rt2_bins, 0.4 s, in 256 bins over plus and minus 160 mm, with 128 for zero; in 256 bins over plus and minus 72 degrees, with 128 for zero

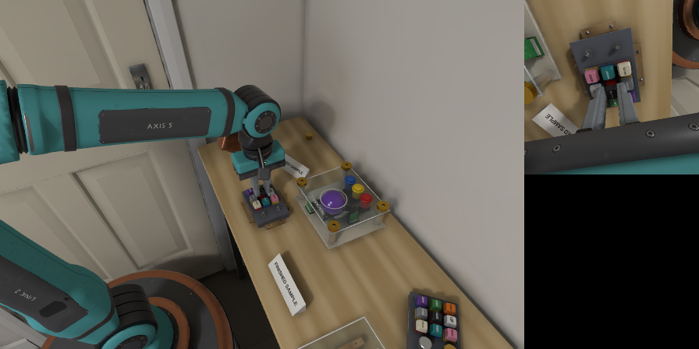R 483 -21 53, 0 0 -100, -98 21 0, 16. Camera 213 -483 632, 36 61 -70, 82 -57 -7

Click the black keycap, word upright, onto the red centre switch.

0 129 129 124 128 128 128 239
